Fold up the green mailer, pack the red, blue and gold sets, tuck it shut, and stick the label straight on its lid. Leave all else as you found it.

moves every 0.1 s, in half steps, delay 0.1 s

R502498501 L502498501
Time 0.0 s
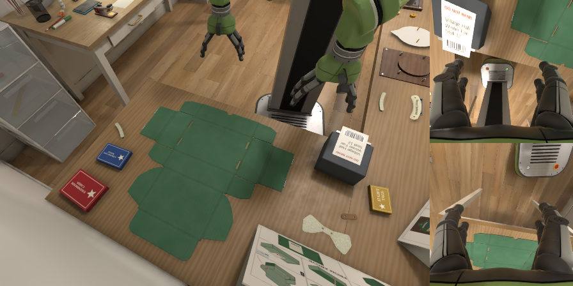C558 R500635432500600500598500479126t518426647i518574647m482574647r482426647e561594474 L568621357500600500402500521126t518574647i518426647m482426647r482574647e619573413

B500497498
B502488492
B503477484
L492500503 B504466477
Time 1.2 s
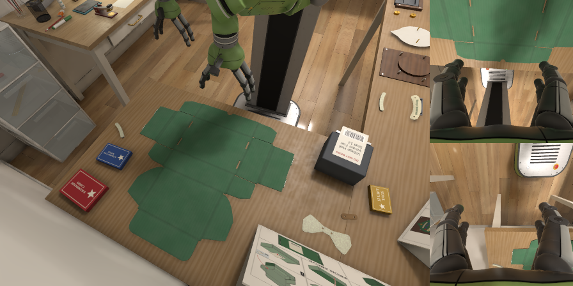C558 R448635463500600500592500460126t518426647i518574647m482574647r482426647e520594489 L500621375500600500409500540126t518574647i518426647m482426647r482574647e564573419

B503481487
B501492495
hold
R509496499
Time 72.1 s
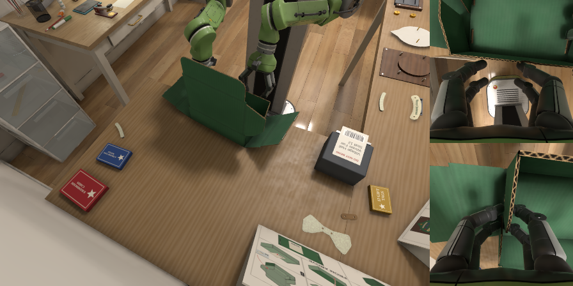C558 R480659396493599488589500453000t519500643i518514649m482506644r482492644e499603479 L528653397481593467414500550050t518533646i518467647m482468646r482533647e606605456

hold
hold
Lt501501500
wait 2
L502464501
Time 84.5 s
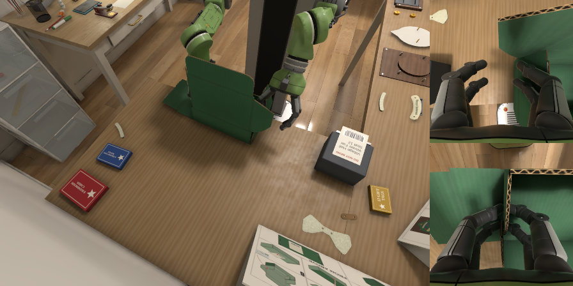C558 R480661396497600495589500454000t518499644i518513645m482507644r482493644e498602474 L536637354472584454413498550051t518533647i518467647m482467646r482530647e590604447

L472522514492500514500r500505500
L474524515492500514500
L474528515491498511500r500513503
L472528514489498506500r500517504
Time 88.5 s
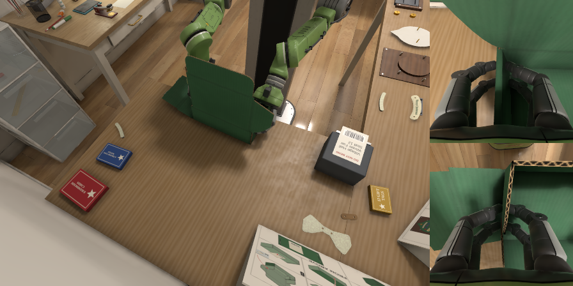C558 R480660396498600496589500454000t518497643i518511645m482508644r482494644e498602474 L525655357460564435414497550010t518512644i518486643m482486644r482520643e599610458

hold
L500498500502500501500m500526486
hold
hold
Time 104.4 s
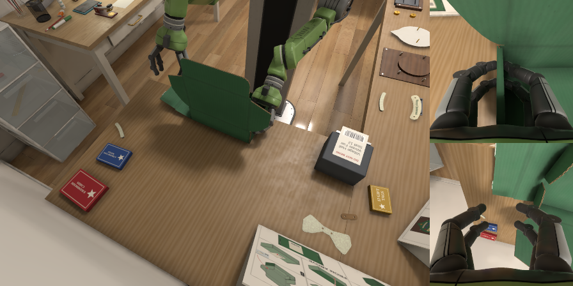C558 R454627400469592477593525474051t519466647i518533646m482532646r482467646e499596482 L524655358458558430414500552004t518507645i518487644m482488645r482508643e600610459

R493506543515460532500
R492508544514462534500
R495516552514462534500
R501522561515464532500m500501500
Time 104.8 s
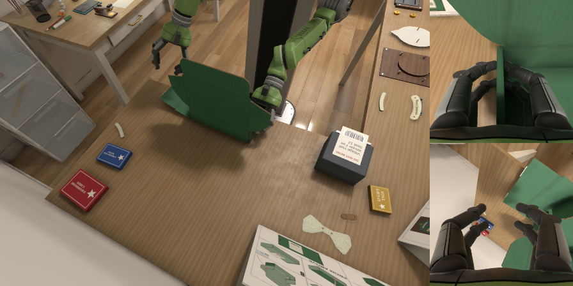C558 R452628408456586475589546502051t519467647i518533646m482532646r482467646e503597496 L524656358458558430414500552004t518507645i518487644m482488645r482508643e600610459

R511534576513470527500e528504605 Le505498504
R521550589509476521500e529508616 Le503496503
R524566584506482516500
R522582568504488512500
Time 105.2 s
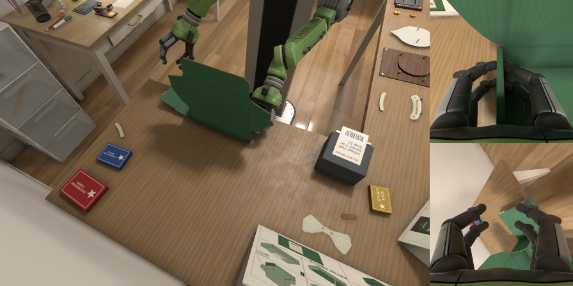C558 R453635426444577469571564530051t519467647i518533646m482533646r482467646e510598518 L524656358458558430414500552004t518507645i518487644m482488645r482508643e600610459

R515598537501494507500
R508602512
R504564500
R503522499
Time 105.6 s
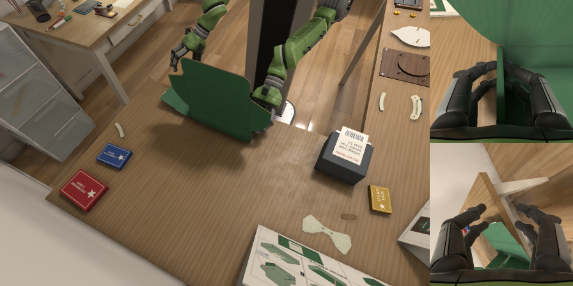C558 R457655435441574467565567536051t519467647i518533646m482533646r482467646e511599529 L524655358458558430414500552004t518507645i518487644m482488645r482508643e600610459

hold
L504508502
hold
hold
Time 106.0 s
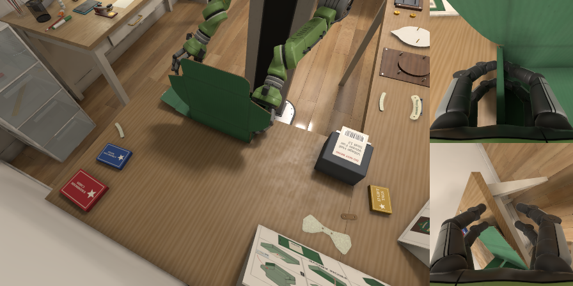C558 R457658435441574467565567535051t519467647i518533646m482533646r482467646e510599529 L524656358458558430414500552004t518507645i518487644m482489645r482508643e600610459

R486506481500496500500
R474512463500494500500
R471508455500494500500
R474498459
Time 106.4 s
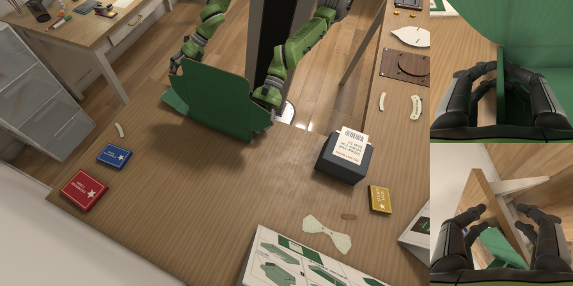C558 R454659431442574466564567537051t519467647i518533646m482533646r482467646e512601525 L524656358458558430414500552004t518507645i518487644m482489645r482508643e600610459

R485482474501498498500
R498466488503500497500
R507450494505500493500
R508438492507500488500
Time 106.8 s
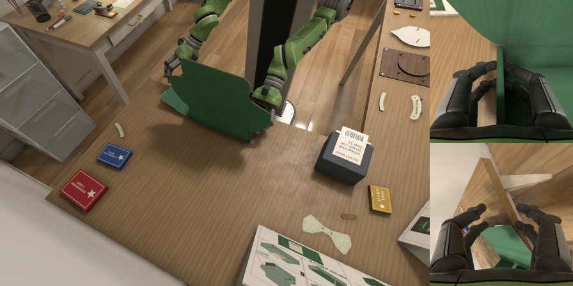C558 R451656425443575466564566539051t519467647i518533646m482533646r482467646e512603518 L524656358458559430414500551004t518507645i518487644m482489645r482508643e600610459

R514434488509500484500
R521434481512500481500
R529438473513498479500m500499501
R534444464514496476500
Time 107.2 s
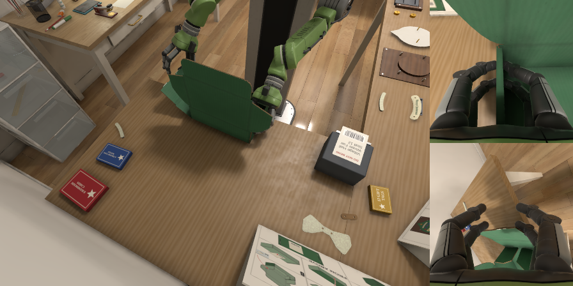C558 R454643423452583471571556543051t519467647i518533646m482534646r482467646e510601512 L524656358458559431414500552004t518507645i518487644m482489645r482508643e600610459

R545452456518494473500
R555460447519496469500
R564472445520506467500m500497500
R559482447519512469500
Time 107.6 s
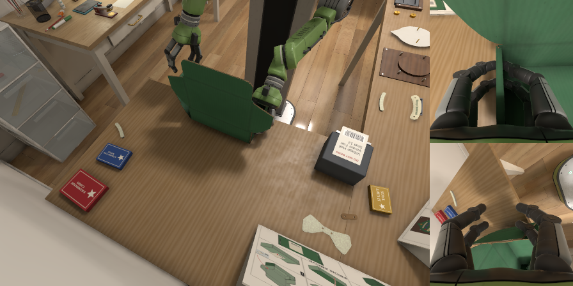C558 R464633414470593480578536551051t519467647i518533646m482535647r482467646e503598496 L524656358459559430414500551004t518506645i518487644m482489644r482508643e600610459

R503482473515492480500
R442478499508464492500
R429480505505438498500
R442484498506422500500
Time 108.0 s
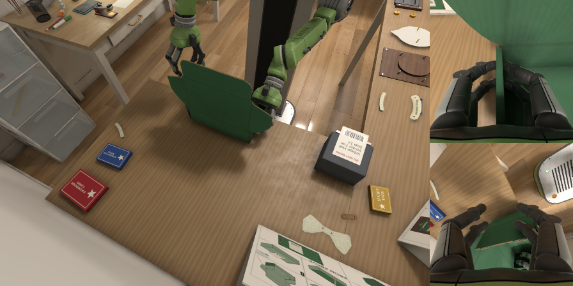C558 R465629408485598490577518561051t519467647i518533646m482532647r482467646e499592483 L524656358459559431414500551003t518506645i518487644m482489644r482508643e600610459

R454490491507416505500
R460494487507416509500
R463498491506416511500m500501499
R466502494505416513500
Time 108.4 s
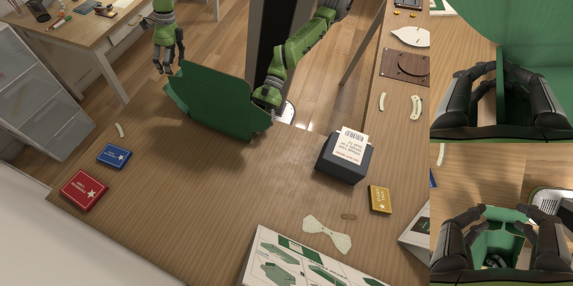C558 R455626407490599487535515592051t519467647i518533646m482532647r482467646e495588479 L524656358459559430414500551003t518506645i518487644m482489644r482508643e600610459

R470508500502416516500e495508502 Lt500481490r500477487e503500503
R471512503501416518500m500501500e499518508
R472514504500418522500e503514514
R474516506499418523500e508512518 Le503502503
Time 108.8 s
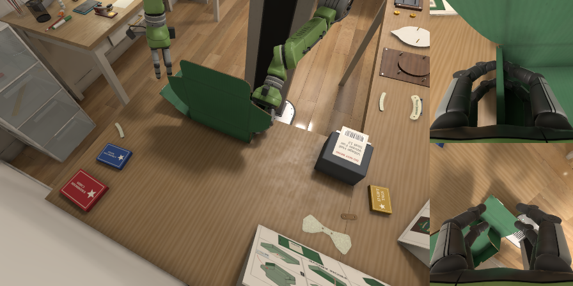C558 R447628405488598483464511592051t519467647i518533646m482533646r482467646e494588478 L524656358459559430414500551004t518507645i518487644m482489645r482508643e600610459

R475518507500418522500
R476516505498424521500
R485510505499452513500
hold
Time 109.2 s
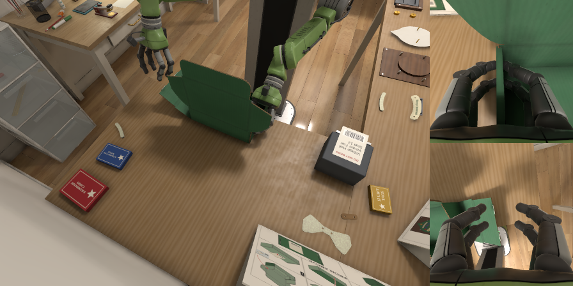C558 R441632406485596474416502555051t519467647i518533646m482533646r482467646e495590482 L524656358459559430414500551004t518507645i518487644m482489645r482508643e600610459

R500500500499498502500
hold
hold
hold
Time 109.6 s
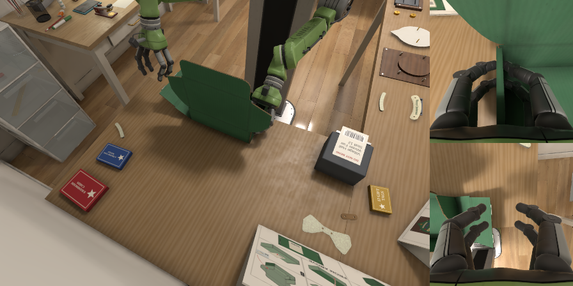C558 R440632406485595473412500548051t519467647i518533646m482533646r482467646e495590482 L524656358459559430414500551004t518507645i518487644m482489645r482508643e600610459

R502498501
hold
R504496502
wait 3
R485526505498500484500
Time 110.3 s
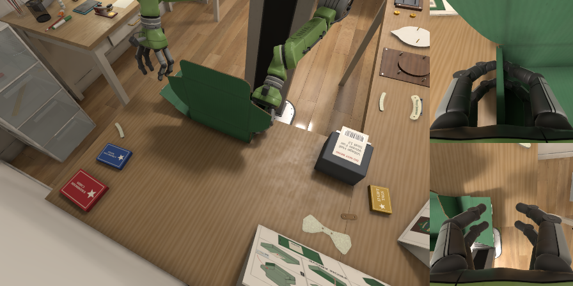C558 R440632407485595473412500548051t519467647i518533646m482533646r482467646e495590482 L524656358459559430414500551004t518507645i518487644m482489645r482508643e600610459

R473554508495498470500
R466566508493496465500
R470570509492496466500
R482578506496498479500
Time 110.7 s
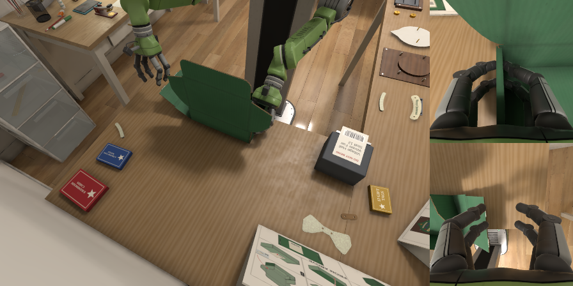C558 R436642408503596471413517547051t519467647i518533646m482533646r482467646e489592479 L524656358459559430414500551004t518506645i518487644m482489645r482508643e600610459

R497578501498500490500
R515544495e507528503 Le503500503
R531506489498502504500r500496501
R534478486500502511500r500491502
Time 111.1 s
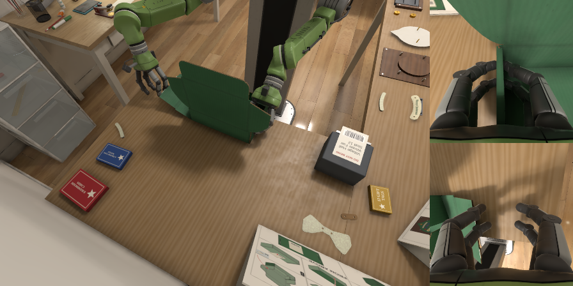C558 R434656408514594468415528545051t519467647i518533646m482533646r482475645e485596477 L524656358459559430414501551004t518506645i518487644m482488645r482508643e600610459

R532464490503502519500t500497500r500486502
R530456491506502526500r500485502
R531450487507502531500r500485502
R543444481502502531500r500486501
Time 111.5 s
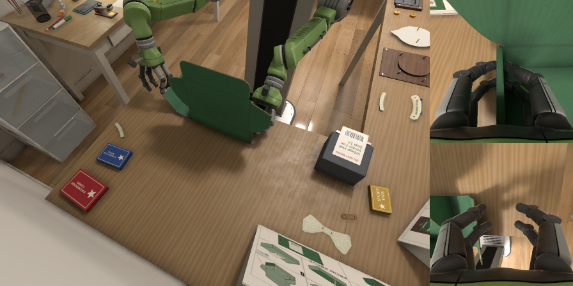C558 R439648406503595470413517547051t519467647i518533646m482533646r482473646e491596479 L524656358459559431414500551003t518506645i518487644m482488645r482507643e600610459

R556438474497502529500r500488501
R571440469488502523500
R580450464482500518500
R575472466479500513500r500496500
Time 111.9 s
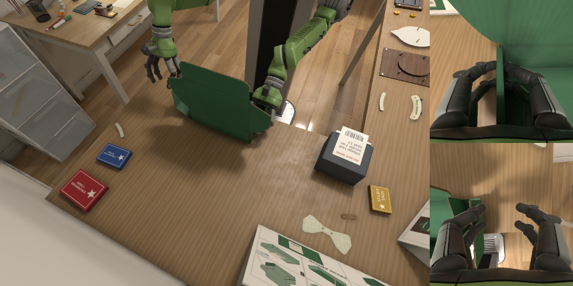C558 R449636400483593467412501548051t519467647i518533646m482533646r482462647e499595485 L524656358459559431414500551003t518506645i518487644m482488645r482507643e600610459

R564496472481500509500r500499500
R547516481486500507500r500502500
R534526486489498506500r500504500
R532528485487498501500r500505499
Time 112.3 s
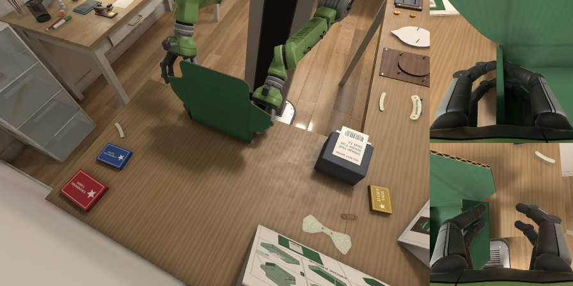C558 R463634394476586456412500548051t519467647i518533646m482533646r482460647e502598492 L524656358458559431414500552003t518506645i518487644m482488645r482507643e600610459

R536530482485500494500r500504499
R533526483484500496500r500503499
R525522487484500498500r500501500
R524524488485500500500r500496502
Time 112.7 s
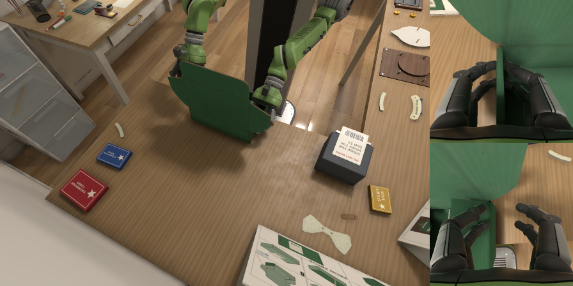C558 R469639390477582447412506547051t519467647i518533646m482533646r482470645e503601496 L524656358459559431414500552004t518506645i518487644m482488645r482507643e600610459

R525526487486502503500r500491503
R528530486489502506500r500485505
R524530484490502509500r500482505
R517526485491500511500r500489502
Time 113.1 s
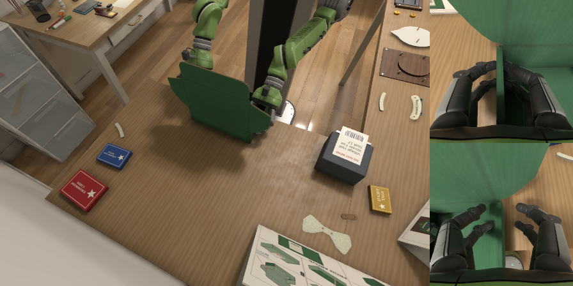C558 R475643387475575439412510547051t519467647i518533646m482533646r482470646e503603500 L524656358459560431414500551004t518506645i518487644m482488645r482507643e600610458

R514524488491500516500r500494501
R508522492492500518500r500498500
R502520494495500517500r500501500
R499512497497500512500r500504500
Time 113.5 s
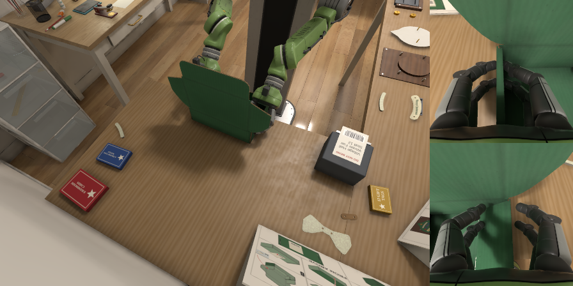C558 R478648384468568434412504547051t519467647i518533646m482533646r482459648e502605502 L524656358459559431414500551004t518506645i518487644m482488645r482507643e600610459

R500504500r500505500
Rr500506499
Rr500507499
Rt500503500i500497500m500498500r500501499
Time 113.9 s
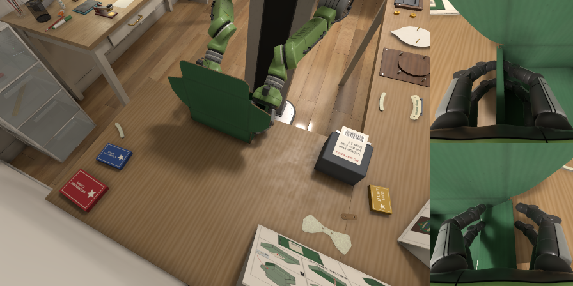C558 R478649383464566434412500547051t519467647i518533646m482533646r482461648e502606502 L524656358458559431414500552003t518506645i518487644m482488645r482507643e600610459

R503506499500502500500t500505500i500495500m500496500r500499499
R505510498t500505500m500496500
R503512499504500502500t500505500i500495500m500495500
R498514499505500504500t500505500i500500501m500496500
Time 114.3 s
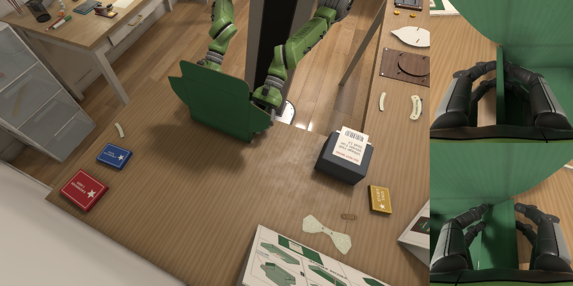C558 R478650383464566434412500548044t519471647i518530647m482530646r482461646e502606501 L524656358458559431414500552004t518506645i518487644m482488645r482507643e600610459

R497514501505500504500t500505500i500501500m500499500
R497514503507500505500t500505500i500501500m500501500
R495514502507500505500t500505500
R495512502507500505500t500505500
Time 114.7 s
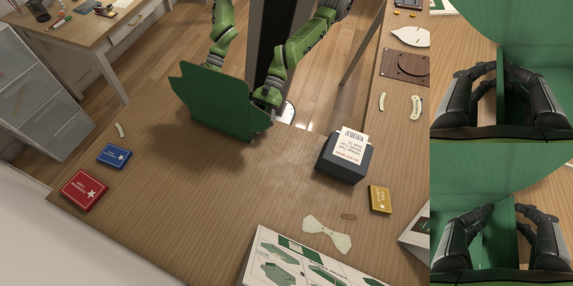C558 R478653383462567436412496548039t519476647i518530647m482528646r482460646e502607500 L524656358458559431414500552004t518506645i518487644m482488645r482507643e600610459

R495510502505500504500t500505500
R497508503t500505500
R497506503t500505500
R497502501499500497500t500504498i500492498m500493499r500508500
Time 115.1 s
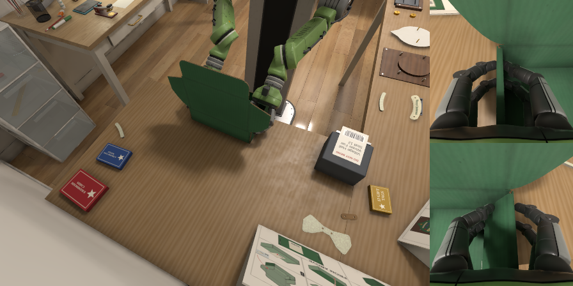C558 R477655384460568439412492548032t519482647i518530647m482530646r482460646e502607499 L524656358458559431414500552004t518506645i518487644m482488645r482507643e600610459

R497500501499500493500t500505497i500490497m500491498r500510499
R495500502498500490500t500506497i500490498m500490498r500510499
R495500502496500488500t500506498i500494499 Lt500480488i500525486r500478487
R495500502496502488500t500507498i500494499m500495499
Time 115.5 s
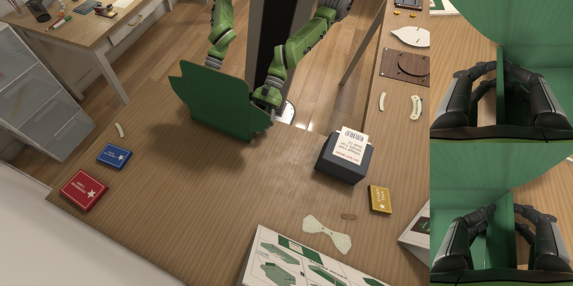C558 R476656384463569438412496548023t519485645i518523645m482522645r482466646e502607500 L524656358458559431415500552003t518507645i518487644m482488645r482508643e600610459

R497498503496502488500t500508498i500494499m500494499r500505500
R497498503496500488500t500509498i500493499m500493499r500508499
R495498502496500488500t500511497i500493499m500491498r500509499
R496498500496500490500t500512496i500491498m500489497r500509498
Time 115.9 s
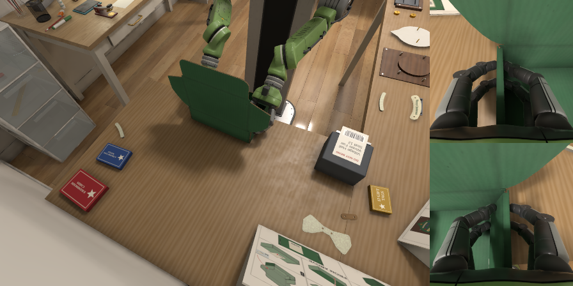C558 R476656385470571436412506548018t519486646i518519645m482520645r482472645e503606501 L524656358458559431415500552003t518507645i518487644m482488645r482508643e600610459

R497500501497500492500t500513495i500490497m500487496r500509498
R497500501t500515495i500489497m500486496r500508498
Rt500515494m500485495r500507498
Rt500516493i500488496m500484494r500507498
